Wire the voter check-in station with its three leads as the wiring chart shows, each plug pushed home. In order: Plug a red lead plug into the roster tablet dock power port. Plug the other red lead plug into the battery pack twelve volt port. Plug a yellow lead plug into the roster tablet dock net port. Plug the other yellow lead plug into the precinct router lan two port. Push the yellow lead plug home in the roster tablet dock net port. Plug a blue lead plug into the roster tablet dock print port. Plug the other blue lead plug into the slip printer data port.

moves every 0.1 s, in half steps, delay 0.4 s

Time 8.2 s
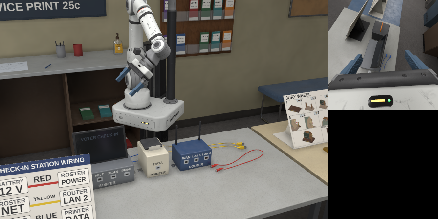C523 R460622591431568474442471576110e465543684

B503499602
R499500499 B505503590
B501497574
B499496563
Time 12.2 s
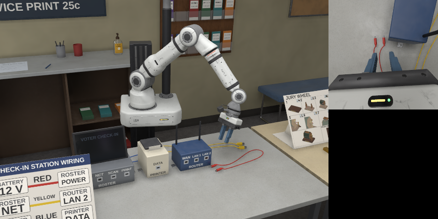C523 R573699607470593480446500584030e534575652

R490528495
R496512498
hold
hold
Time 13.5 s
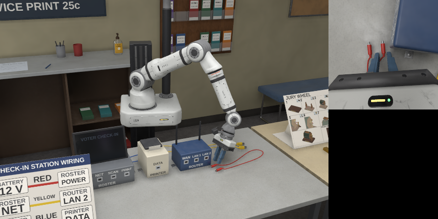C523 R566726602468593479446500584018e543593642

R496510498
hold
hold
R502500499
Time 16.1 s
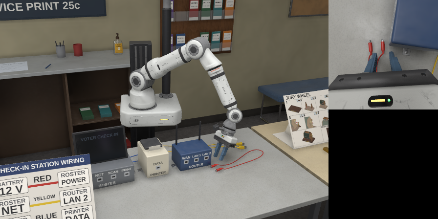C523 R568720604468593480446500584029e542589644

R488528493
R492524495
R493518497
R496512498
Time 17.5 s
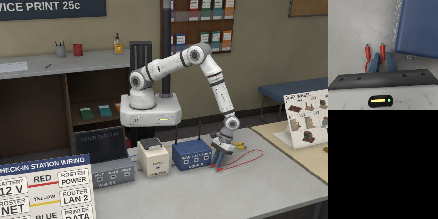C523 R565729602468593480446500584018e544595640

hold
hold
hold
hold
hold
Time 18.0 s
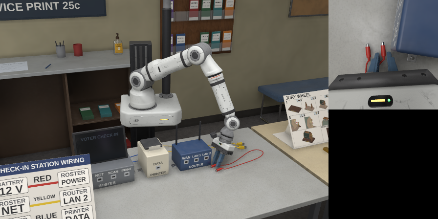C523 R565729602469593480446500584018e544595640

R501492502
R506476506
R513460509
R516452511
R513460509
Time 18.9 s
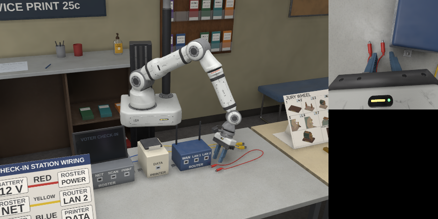C523 R568721604469593480446500584030e542590643

R493512497500500500488
R491526494
R488536493
R490534492
R488530493
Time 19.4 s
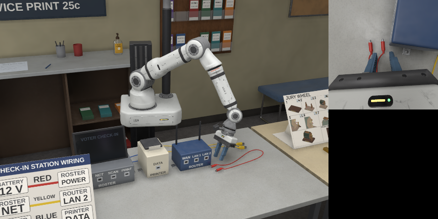C523 R568719604469593480446500584030e542589644

R491524494
R493520497
R496514498
hold
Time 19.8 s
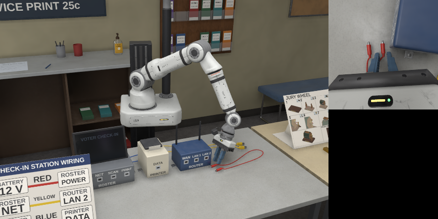C523 R566726602468593480446500584018e543593641

R496510498
hold
hold
R495506496500500500497
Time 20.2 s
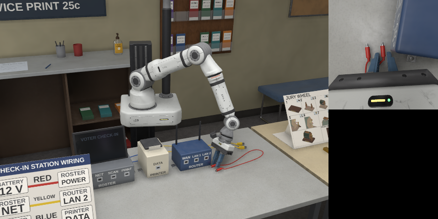C523 R565729602469593480446500584018e544595640

R493502497
R493500497498500501500
hold
R499500498
hold
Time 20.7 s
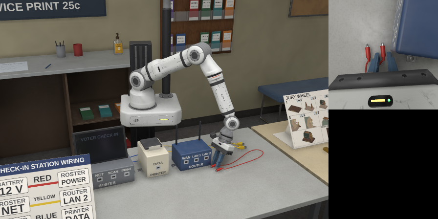C523 R565729602469593480446500584018e543595640

hold
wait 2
R499500498500500500484
hold
hold
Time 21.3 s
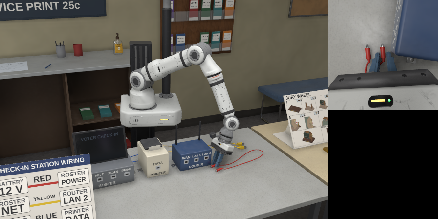C523 R565729602468593480446500584016e543595640

hold
hold
hold
R503492498
R505478497
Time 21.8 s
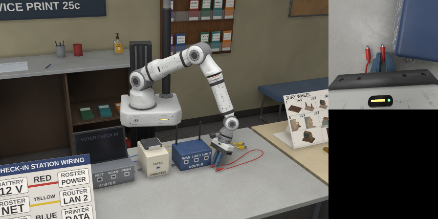C523 R564729601468593480446500584011e543595640

R506454487
R500436471499504498500
R481430445497512499500
R456436424496520500500
R432452413497528502500
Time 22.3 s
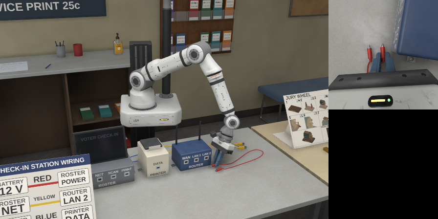C523 R565726601469593480446500584011e543594640

R418468413497532502500
R413480416496534500500
R408484419494538502500
R406486420493542500500
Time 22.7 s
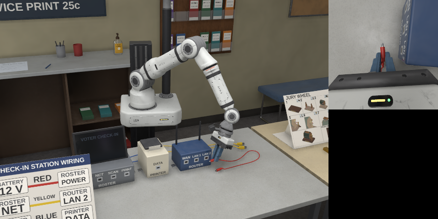C523 R558712587466592482457502590011e533586636

R404488424493546500500
R400488426493550500500
R399488432493554500500
R397490436493556500500
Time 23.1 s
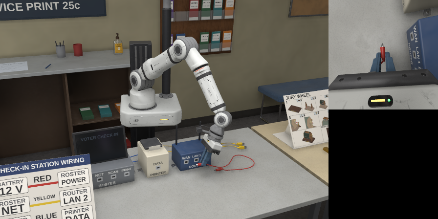C523 R540708570462592489482505598011e523586625

R394492440494558502500
R389492446493560504500
R386494452494560506500
R384496460495558510500
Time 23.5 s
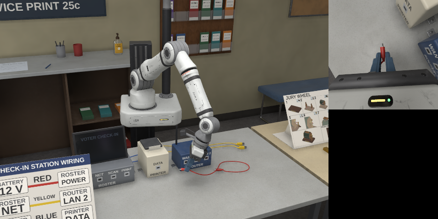C523 R521706556461592499518509598011e511588616

R383498466496556512500
R380502473497552514500
R376504477499550517500
R376506485499546520500
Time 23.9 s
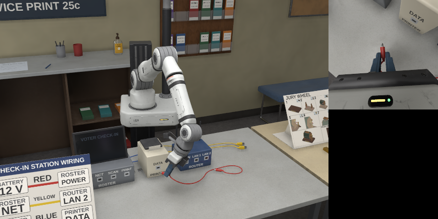C523 R498705546459590512556514582011e499593607

R376508489498542523500
R375510497499538524500
R374512500500534526500
R375516505500528526500
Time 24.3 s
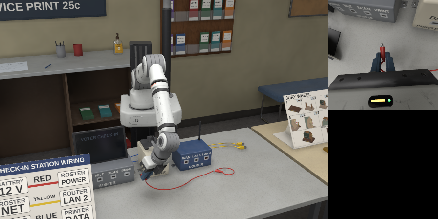C523 R474706541456586526579523557011e486601599

R377518508498524527500
R381526515499518524500
R391532520500514522500
R419538521500508514500
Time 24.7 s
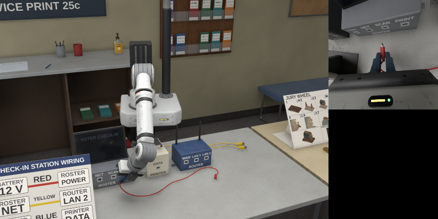C523 R452708540451579536585535539011e478608596

R448536519
R475528516
R489520512
R495510508
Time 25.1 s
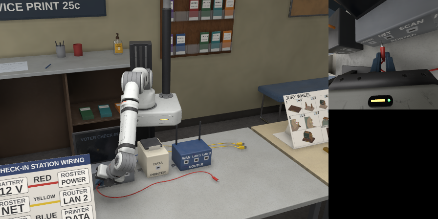C523 R428715543443571543582549528011e465618592

hold
hold
R491498497491494497500
R482496490482490495500
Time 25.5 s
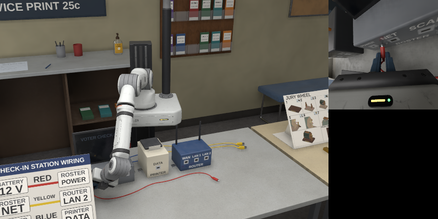C523 R424719545443570542582550528011e463619592

R480492487478488495500
R482494488480488494500
R485496488482488495500
R487496491487490494500
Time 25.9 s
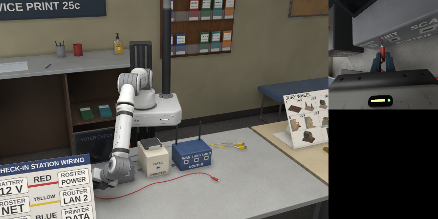C523 R422719544443573536582550528011e462615593

R491496494491494497500
R494498494493496497500
hold
hold
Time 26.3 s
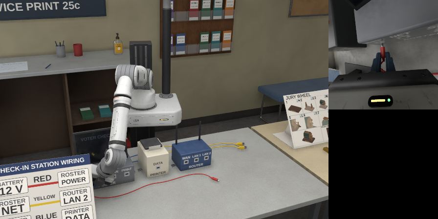C523 R419718542443579523582551528011e460608596

hold
hold
R499498503
R499498506498500501500
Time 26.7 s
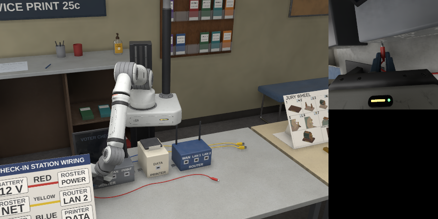C523 R418718541444581519582550528011e459606597

R498498508
R497498509
R495498510
R496500512
R496500512
R495500515
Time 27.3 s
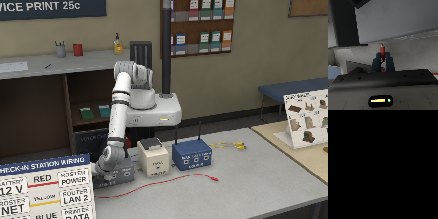C523 R418718543443580519582551528011e459605597

R493502519
R492502522
R492502522
R492502522
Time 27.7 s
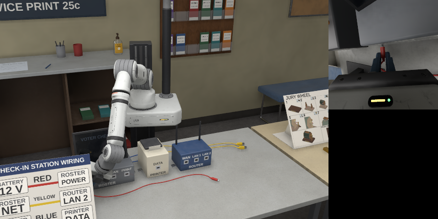C523 R418718544444581518582551528011e459603598

hold
R499498503500500500500
R499500503503502501500
hold
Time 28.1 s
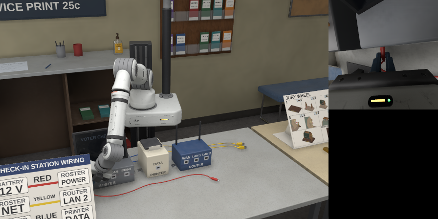C523 R417718545444581517581551528011e458602598

hold
hold
hold
R499500503503502501500
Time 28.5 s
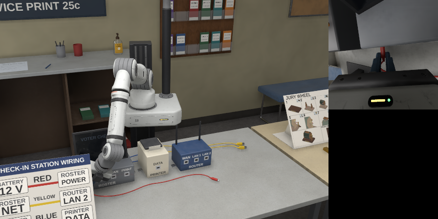C523 R417718545444581518582551528011e458603598

hold
R500500500
R502500499
hold
hold
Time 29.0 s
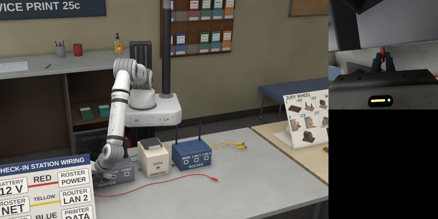C523 R417718545444580519582551528011e458603598

R501500497500500500519
hold
hold
hold
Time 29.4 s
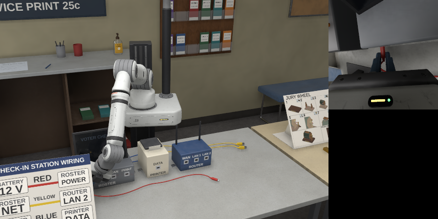C523 R417718545443580519581551528011e458604598

hold
hold
R504496500
R509490496
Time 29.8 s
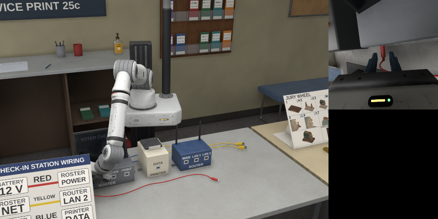C523 R417718545443580519581551528030e458604598

R518474491
R528456484
R550438485493508500500
R576432489483522499500
R599434498472534497500
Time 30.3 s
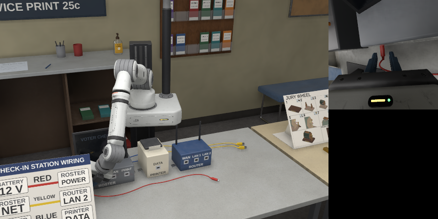C523 R418717544443580519582551528030e459604598

R612444504465542494500
R616454511463546491500
R621462515461550487500
R622470519462552486500
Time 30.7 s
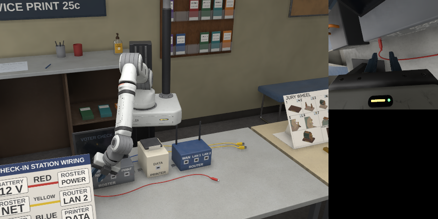C523 R430705542445582518584552516030e464597600

R623472521463554483500
R624476523465556482500
R625478524466560481500
R625482529468560480500
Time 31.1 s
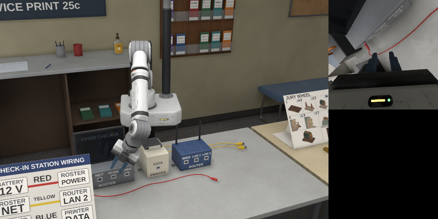C523 R453696544456589512585546475030e474585607

R624482530472560478500
R623484532474562479500
R624486534479562478500
R624490534481562479500
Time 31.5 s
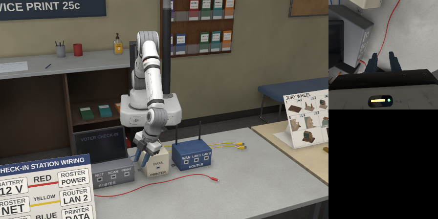C523 R481691550471596503568523431030e484574617

R624492537485562476500
R622494538487562475500
R623500540492562477500
R623508540495560477500
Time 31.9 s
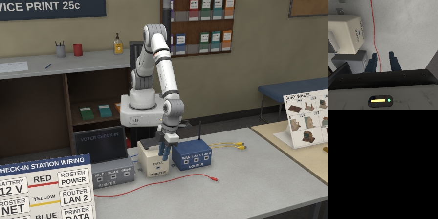C523 R503688556483599498539505408030e490570623

R621520541498560478500
R615536538501556480500
R606552536504550483500
R592576529506540487500
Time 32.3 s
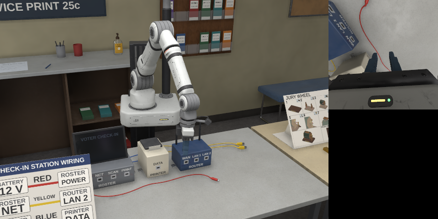C523 R530688565498600494492494401030e500567630

R572594520505530490500
R550600511503520493500
R528592503
R513570499
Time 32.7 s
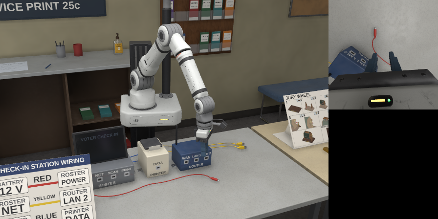C523 R549695571506600494460497408030e508571630

R503546498499500498500
R501524497
hold
R500500500
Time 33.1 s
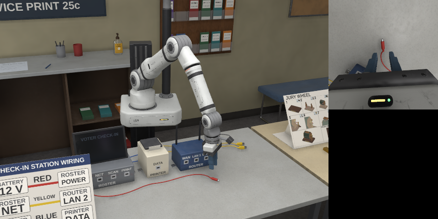C523 R558715573508600496449501414030e519585623

hold
hold
R499514503500500500488
R498530504
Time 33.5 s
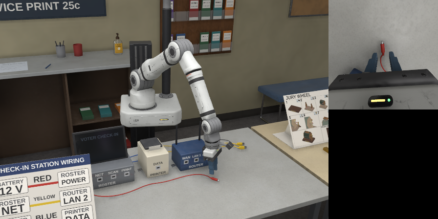C523 R559718573509599495449501414030e519587622

R498540504
R501538502500502500500
R503532501
R503526501
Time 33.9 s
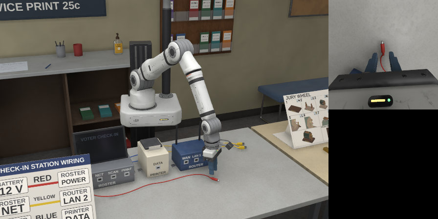C523 R558720573509599495449500414024e519587622

R502520499
R500514500
R500508500
hold
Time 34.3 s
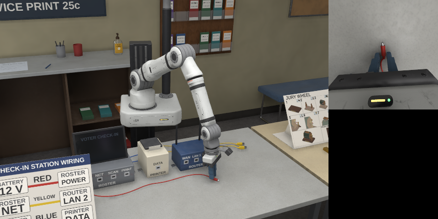C523 R559727574509599495448501414018e522592620

hold
R500502500500500500482
hold
hold
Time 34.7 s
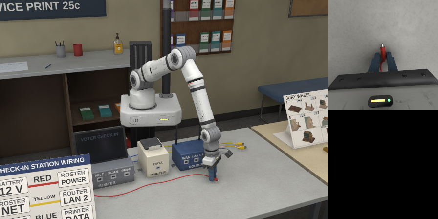C523 R559729574509599495448501414018e522594619

hold
hold
hold
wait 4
R500494500
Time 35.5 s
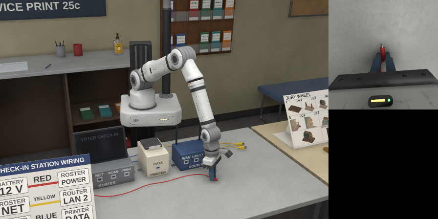C523 R559729574509599495448501414011e522594619

R500480500
R492454495498498501500
R479434490497494502500
R449428473494486509500
R421438458490476514500
R399452446488468518500
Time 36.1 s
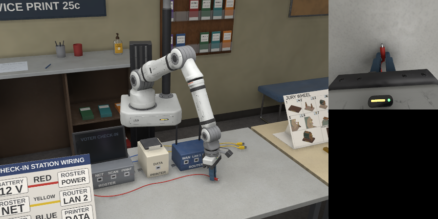C523 R559727574509599495448500414011e521591620

R389464443489464519500
R387474442488460522500
R387478442487456525500
R388480444490450528500
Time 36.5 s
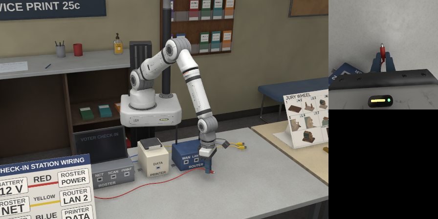C523 R547714567504599490459493409011e512582621

R386480445492448529500
R383482447494444532500
R382482450497442533500
R383482454501438538500
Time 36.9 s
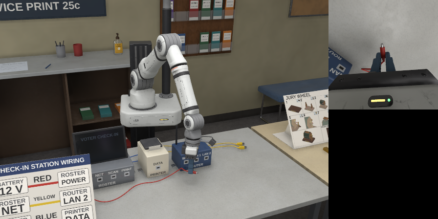C523 R525709556494598482489481402011e502579619

R379482456504438540500
R378486462509438544500
R376488466513438546500
R375492471519440547500
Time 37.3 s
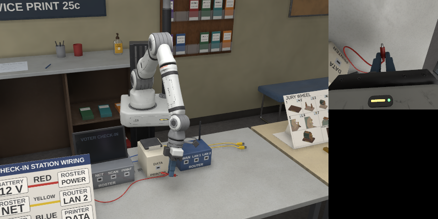C523 R505706546483595475526480406011e495578617

R372494475523442550500
R373498480525446550500
R372500485528450551500
R370504491532456550500
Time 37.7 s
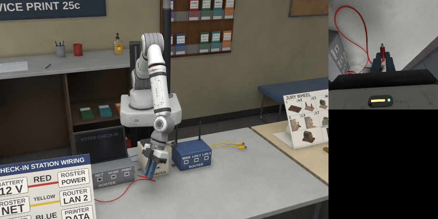C523 R478702537467589469571502429011e484579613

R370506493534462549500
R372508497535468547500
R373508499535472544500
R371510500536476541500
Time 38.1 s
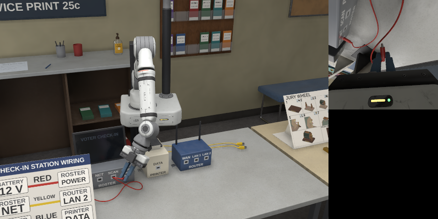C523 R452702533450581469584538463011e476583609

R373514499537480538500
R377520498532484532500
R386524497529488527500
R411528498520492516500
